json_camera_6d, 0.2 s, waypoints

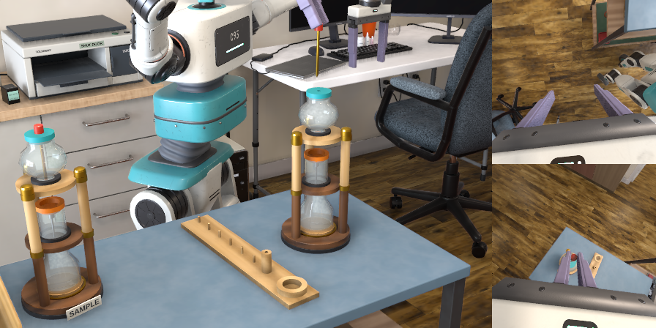R 147 -293 1414, 42 90 6, -59 32 -74, 16. L 363 -311 2075, 2 92 39, -85 22 -48, 100. Base. Camera 779, -2 -92 -39
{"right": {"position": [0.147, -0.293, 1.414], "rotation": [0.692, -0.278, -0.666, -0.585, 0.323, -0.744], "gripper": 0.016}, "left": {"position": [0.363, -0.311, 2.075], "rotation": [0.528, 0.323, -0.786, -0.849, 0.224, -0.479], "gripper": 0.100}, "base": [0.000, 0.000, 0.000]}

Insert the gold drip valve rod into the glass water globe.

{"right": {"position": [0.150, -0.281, 1.422], "rotation": [0.701, -0.282, -0.655, -0.572, 0.327, -0.753], "gripper": 0.008}, "left": {"position": [0.363, -0.311, 2.075], "rotation": [0.528, 0.322, -0.786, -0.849, 0.224, -0.479], "gripper": 0.100}, "base": [0.000, 0.000, 0.000]}
